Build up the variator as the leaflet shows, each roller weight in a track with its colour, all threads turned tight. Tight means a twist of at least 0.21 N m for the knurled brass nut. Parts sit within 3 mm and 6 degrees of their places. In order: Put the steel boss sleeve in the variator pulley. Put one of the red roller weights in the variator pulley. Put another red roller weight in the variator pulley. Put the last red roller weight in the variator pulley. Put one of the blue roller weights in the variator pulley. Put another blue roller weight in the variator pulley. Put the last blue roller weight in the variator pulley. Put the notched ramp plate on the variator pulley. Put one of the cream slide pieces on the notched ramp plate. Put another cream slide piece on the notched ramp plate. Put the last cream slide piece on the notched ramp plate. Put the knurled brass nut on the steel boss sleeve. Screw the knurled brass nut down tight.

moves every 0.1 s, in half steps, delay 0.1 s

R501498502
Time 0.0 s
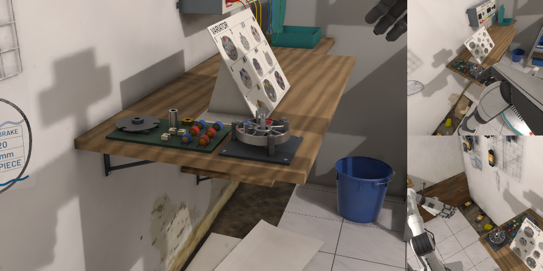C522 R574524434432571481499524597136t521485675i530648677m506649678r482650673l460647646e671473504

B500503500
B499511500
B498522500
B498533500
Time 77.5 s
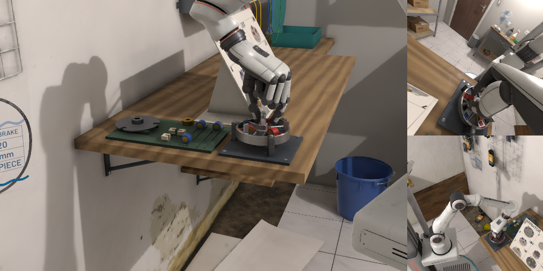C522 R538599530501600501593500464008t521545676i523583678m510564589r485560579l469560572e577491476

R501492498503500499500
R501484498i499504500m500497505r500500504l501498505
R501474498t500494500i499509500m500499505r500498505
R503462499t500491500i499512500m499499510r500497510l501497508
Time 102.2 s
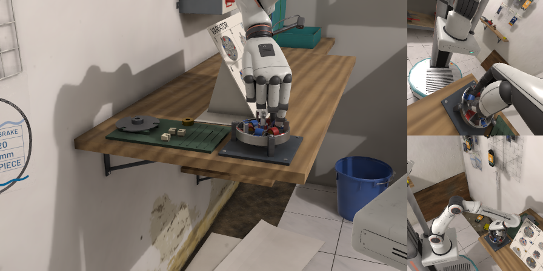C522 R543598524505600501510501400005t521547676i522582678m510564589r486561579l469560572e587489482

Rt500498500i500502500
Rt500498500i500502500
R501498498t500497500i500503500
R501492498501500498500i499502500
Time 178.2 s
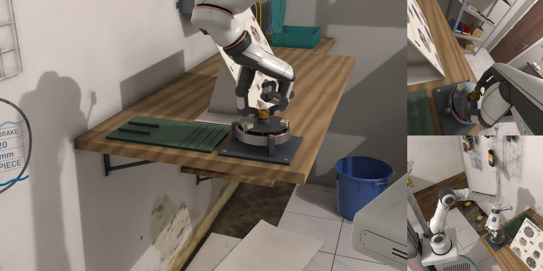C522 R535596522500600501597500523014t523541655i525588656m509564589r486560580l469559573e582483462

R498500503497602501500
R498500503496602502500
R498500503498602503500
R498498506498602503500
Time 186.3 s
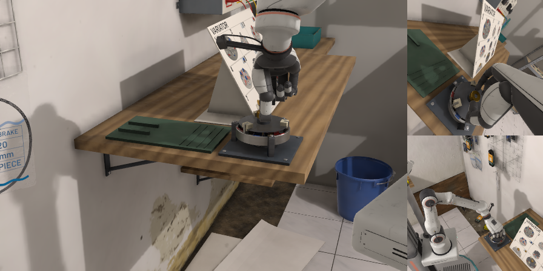C522 R535597523501600499502501600021t524537654i524596657m509562606r486557594l469555584e609474446

R501496498501432503500t500505501
R502496501501448503500i501495500
R502498501501470503500t500498500i501495500
Rt500499499i500498499
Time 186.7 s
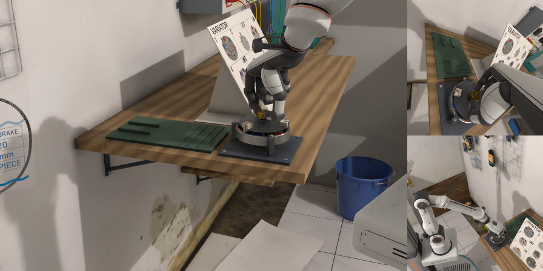C522 R535597524501600500455501589015t524540655i525591657m509562606r486557594l469555584e618473440

R502498501501502503500t501505497i501495497m500500496r500500497l501501497
R501498498501506503500t501509496i501492495m500499495r500500496l501501496
R501498498500522500500i501492496m500500495r500500496
R503498499500540500500t501509498i502490497m500500495r500500496l501501496
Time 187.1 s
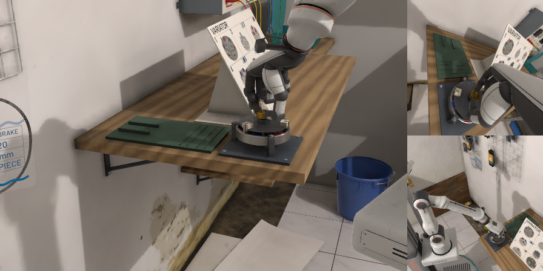C522 R535597524500600500458500591013t524541654i525590656m509561601r486557590l470556581e618473440

R503496499500556500500t501510497i502489496m500500496r500500496
R501496498501574498500m500500496r500501496l501501497
R500498500501590498500m500500496r500501496l500501497
R500498500501596498500t501511496m500500496r500501496l500501497
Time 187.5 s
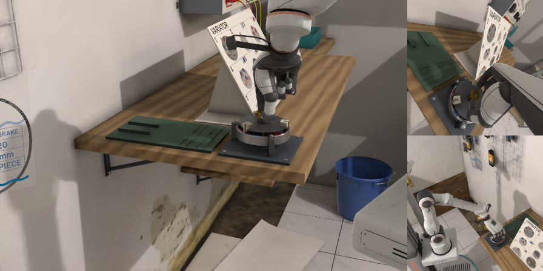C522 R535597523499600500506500600013t524541654i525589656m509562596r486558586l470558577e613473444

R500498500501600498500m500500496r500501496l500501497
R500498500499604497500
R500498500498604499500m500501497r499501497l500501498
R498498499498602499500
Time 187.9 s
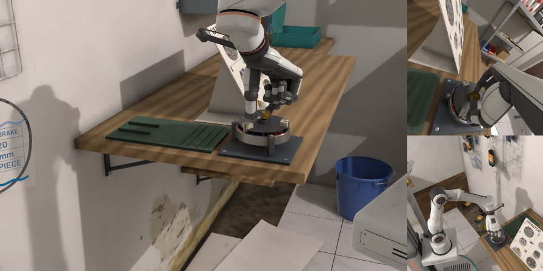C522 R535597523499600502580500559013t524541655i525588656m509562590r486559581l469559573e590479456

R497498501496602499500m500502498r499502499
R497498501496602499500
R499498502497600501500
R498498503499604502500
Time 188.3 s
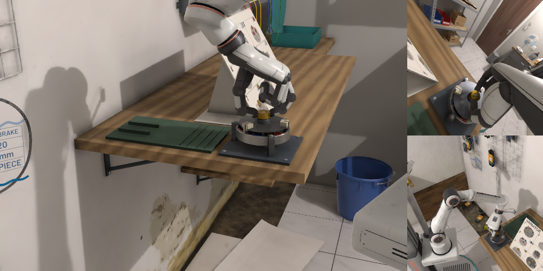C522 R535597522500600501600500496013t523542654i525589657m509564588r485560580l469560573e580486465

R498498503499602502500
R498498503498602503500
R498498503498604503500
R499498504498602503500
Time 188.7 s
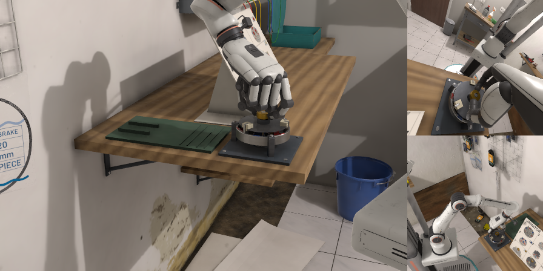C522 R534597522501600501567500426013t524542654i525589657m509564588r485561580l469560573e577492477

R498496506498592503500
R499496504499554504500
R501496503498518506500
hold
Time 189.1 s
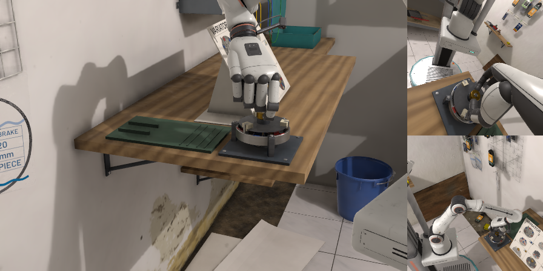C522 R534597523502600500520500402013t524542654i525589657m509564588r485561580l469560573e582492482

hold
Rt501507498i501492497
R501498503502498501500t500502499i500497499
Rt500499500i500501500
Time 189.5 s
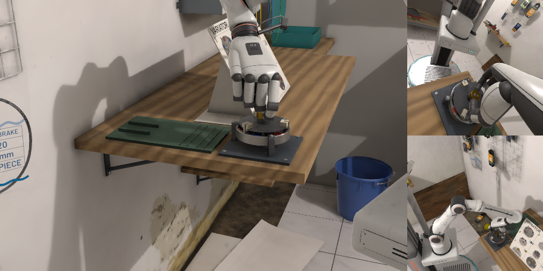C522 R534597523501600499519499402013t525542654i525590657m509564588r485561580l469560573e583492482

R501498503501496503500t500498500
R502496501501484503500t500498500i500501500
R503496499499468502500t500497500i500501500
R503498499500434500500t499496500i499504499m500499503r500499502l500499502
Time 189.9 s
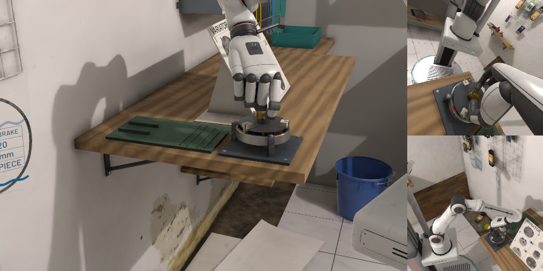C522 R534597523500600500528500404017t524540654i524592657m509564588r485561580l469560573e582492482

R504500498500400500500i499505499m500498509l501497504
R503500495500386500500t500499500m500497511r500498508l501497508
R504500498501384498500i500501500m500499510r500499506l500499505
R504500498501384498500i500499500m500500507l501500503
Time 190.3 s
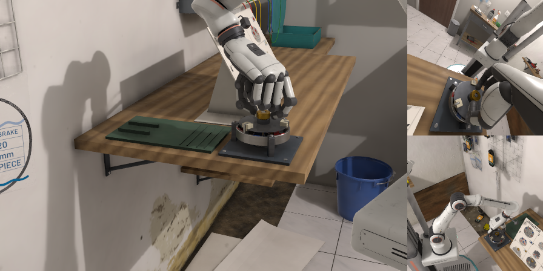C522 R534597523499600500585501447021t524537654i524597656m509561599r486558586l469556579e577491477

R504498498501384498500r500500503l501500502
R504498501501384498500m500501503l501500502
R506498502501384498500r500500503l500500502
R504498501503384499500r500500503l500500502
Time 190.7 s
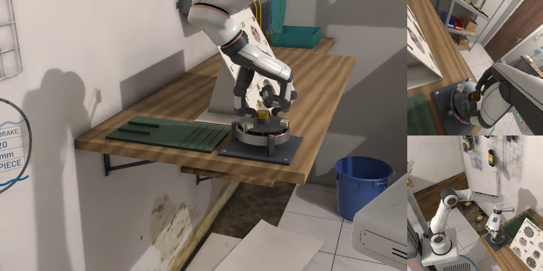C522 R535597523500600499595501532021t524537654i524596656m509562605r486558590l469556582e582484463

R504498501502384501500
R503498499500390500500r500499502l501499502
R503498499502394501500
R503498499501400503500r500499501
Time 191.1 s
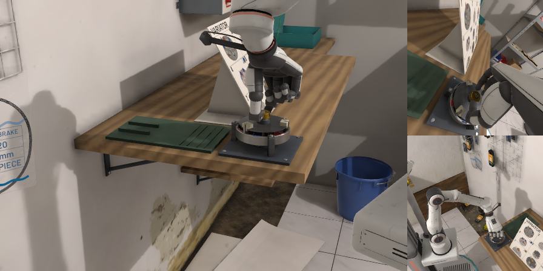C522 R535597523501600499539500592021t524537654i524596656m509562605r486558593l469556584e600476451

R503498499501404503500
R500498500501416503500t500504500i500496500
R501498498501434503500t500505500i501495500
R501498498501448503500i501495500
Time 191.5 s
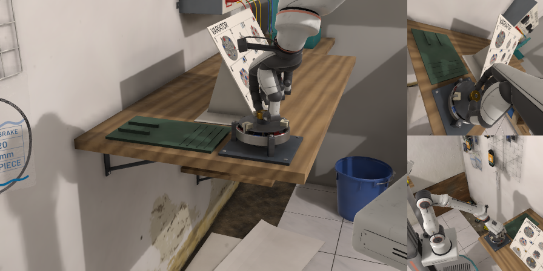C522 R535597524501600499471501596018t524539654i524594657m509562605r486557594l470555585e615473443

R500498500501470503500t500498500i501495500
Ri500499500
R502498501501502503500t500502499i500497499m500500499r500500499l500500499
R503498499501506503500t500507498i501493497m500499495r500500496l501500496
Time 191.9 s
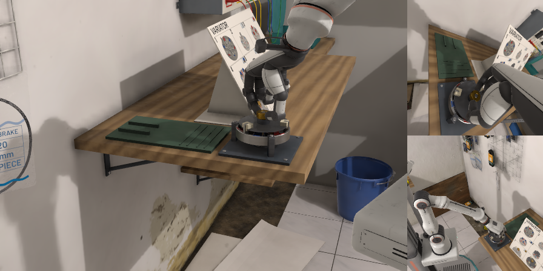C522 R535597524500600500455500589016t524539654i525590657m509562605r486557593l470555584e618473440

R503500499500522500500t501511496i502490495r500500496l501501496
R503500499500540500500m500500495r500500496l501501496
R503498499500556500500t501511497i501489496m500500495r500500496l501501496
R503498499500574500500t501510497m500500496r500501496
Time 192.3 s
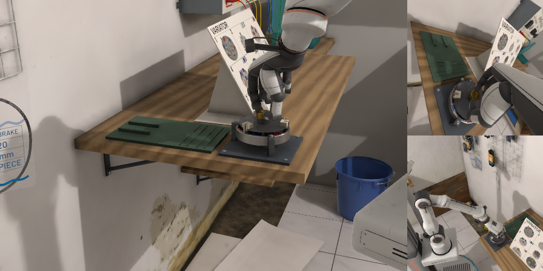C522 R535597523500600500475500597012t524542654i525589656m509562599r486557589l470556580e617473441

R501498498501588498500m500500496r500501496l500501497
R501498498501596498500m500500496r500501496l500501497
R501498498499602497500t501511496m500500496r500501496l500501497
R501498498498602499500m500501496r500501497l500501497
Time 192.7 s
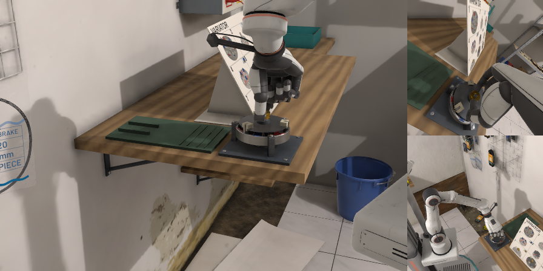C522 R535597523499600501542499591012t524541654i525588656m509562593r486558583l470558575e605474448

R500500500498602499500r499501497
R500500500497604498500i502490495m500502498r499502498l500501498
R498500499496602499500
R497500501497602501500
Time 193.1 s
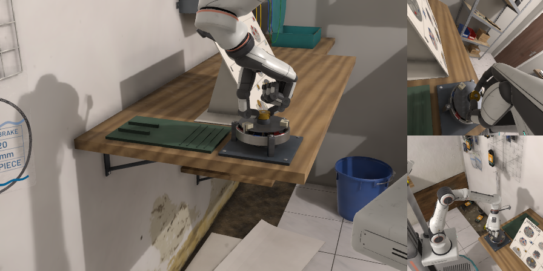C522 R535597523500600501594500534013t523542654i525588657m509563590r486560580l469559572e586481459

R497498501497602501500
R497498501497602501500
R498500503498602503500
R498500503498604503500
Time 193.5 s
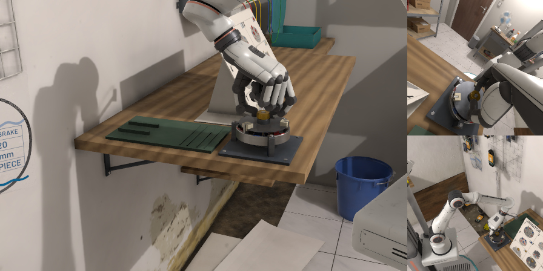C522 R535597522501600501590500457013t523542654i525589657m509564589r486560580l469559572e576490472

R498498503498602503500
R498498503498600503500
R499498504499592504500
R499498504499556504500
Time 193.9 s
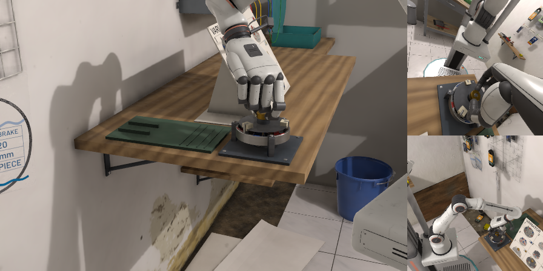C522 R534597523502600500535500406013t524542654i525589657m509564589r486560580l469559572e580493481

hold
hold
Rt502509497r500501499
Rt501504499i501495498r500501500
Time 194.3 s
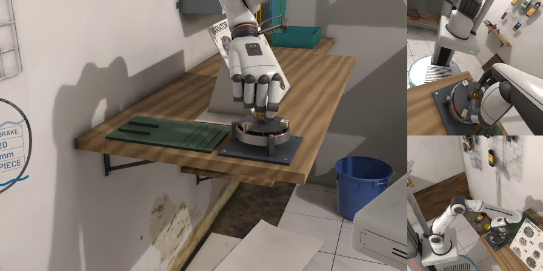C522 R534597523501600500519500402013t524542654i525589657m509564589r486560580l469559572e583492482

R501498503501498503500t499500500i500499500r500499500
Rt500499500i500501500r500499500
R501498503501496503500t500498500i500501500
R503498502501484503500t500498499i500502499
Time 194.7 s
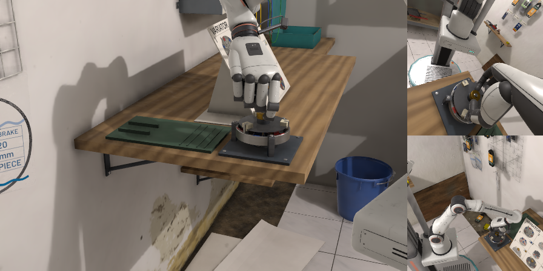C522 R534597523501600500520500402015t524541654i525591657m509564589r486560580l469559572e583492482

R504498501500468500500t500497499i500502499
R504498501500434500500t500497500i499505499m500498506r500500505l500500504
R503500499500400500500t500498501m500498510r500499505l500498504
R502500497500388500500i499502500m500498510r500498510l501497508
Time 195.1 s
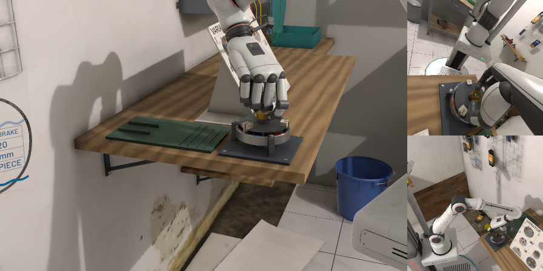C522 R535597523499600500555501416020t524538654i524596656m509562593r486559583l469559574e580492481

R502498497501384498500m499500508l501499504
R503498499501386498500m499500506r500499506l501500502
R502498501501386498500r500500503l500500502
R502498501501384498500r500500503
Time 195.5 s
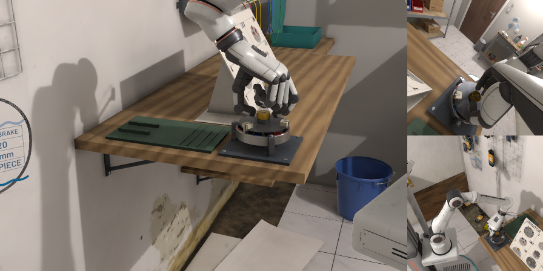C522 R535597523499600499599501488021t524537654i524597656m508561604r486557592l469557580e578488470

R503498499501384498500l500500502
R503498499503384499500l501500502
R503498499502384501500l501500502
R501498498500390500500
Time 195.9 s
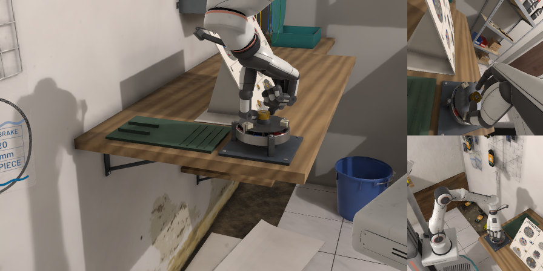C522 R535597524500600500572500570021t524537655i524597656m508561605r486557594l469556583e589479457

R501498498502396501500l500499501
R501498498501400503500l500499501
R502498497501404503500
R502498497501416503500t501504500i501496500
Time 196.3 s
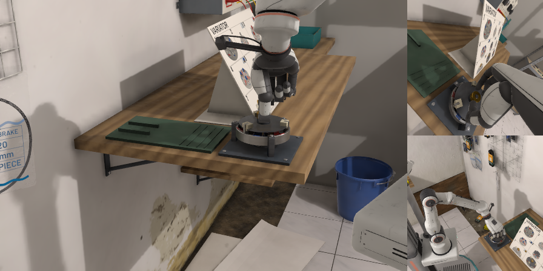C522 R535597524501600499501501600021t524537655i524597656m508561605r486557594l469556584e609474446

R502498497501432503500t501505500i501495500
R501498498501448503500i500495500
R500498500501472503500t499497500i500495500
Ri500495500
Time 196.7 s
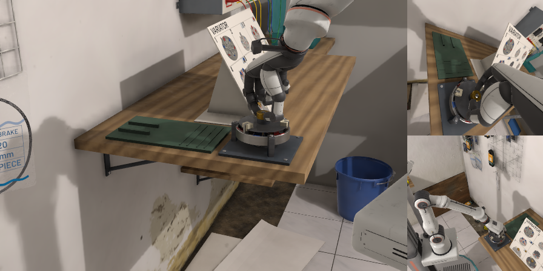C522 R535597523501600500456501590015t525541655i524592657m508561605r486557594l469556584e617473441

Ri500495500
R503500499499506502500t500503499i500497498
R503502499499524502500t501511497i501492496m500501497r500500497l501500498
R503502499500542500500t502516495i503486493m501500495r500500496l501501496
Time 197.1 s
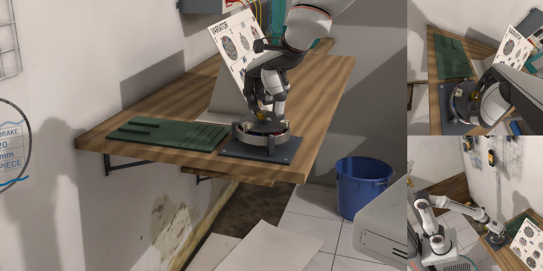C522 R535597523500600500458500591015t524539654i525589656m508561605r486557594l469556584e618473441

R503502499501558498500t502516494i503484492r500500496
R504500501501576498500t502516494m500500495r500500496l501501496
R503500502501588498500m500500496r500500496l501501497
R502500501501596498500i503484492m500500496r500500496l501501497
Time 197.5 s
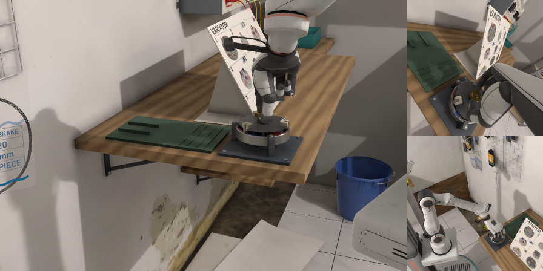C522 R535597523500600500507500600012t525542654i525589656m509562598r486557588l470557579e612474444

R502500501500602500500m500500496r500501496l500501497
R502500501498606499500
R502500501498606499500t501516494m500500496r499501496l500501497
R502500501498606499500
